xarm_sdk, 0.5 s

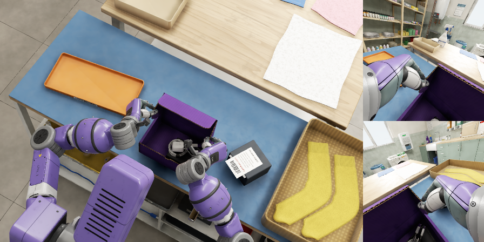R 633 -113 973, 58 43 -69, 60 -80 0, 0, tips 18 39 124, 16 53 126, 6 44 63, -10 43 56. L 634 111 974, 58 -44 -69, -61 -79 -1, 0, tips 18 -42 124, 16 -55 125, 7 -45 63, -10 -43 56. Base. Camera -120 -275 2560, 43 16 -89, 47 -88 7
right.set_servo_cartesian([632.9, -113.5, 972.9, 179.6, -46.6, 37.3])
right.set_gripper_position(0)
right.move_thumb(18.2, 39.5, 124.1)
right.move_index(16.5, 53.2, 125.9)
right.move_middle(6.4, 44.0, 63.4)
right.move_ring(-10.0, 42.7, 55.9)
left.set_servo_cartesian([633.7, 110.5, 973.5, -179.3, -46.7, -38.2])
left.set_gripper_position(0)
left.move_thumb(18.1, -41.9, 124.4)
left.move_index(16.5, -55.0, 125.2)
left.move_middle(6.8, -45.0, 63.1)
left.move_ring(-10.3, -42.6, 55.8)
base.move(0.0, 0.0, 0.0)

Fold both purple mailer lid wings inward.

right.set_servo_cartesian([602.8, -102.4, 940.7, 180.1, -46.1, 36.9])
right.move_thumb(18.1, 65.8, 111.9)
right.move_index(22.1, 25.0, 111.1)
right.move_middle(6.4, 45.3, 62.2)
right.move_ring(-10.0, 43.5, 55.6)
left.set_servo_cartesian([603.8, 99.8, 941.6, -180.0, -46.1, -37.5])
left.set_gripper_position(2)
left.move_thumb(17.9, -68.9, 111.4)
left.move_index(21.2, -28.3, 111.4)
left.move_middle(6.8, -45.1, 63.3)
left.move_ring(-10.3, -42.5, 55.8)
base.move(0.0, 0.2, 0.0)
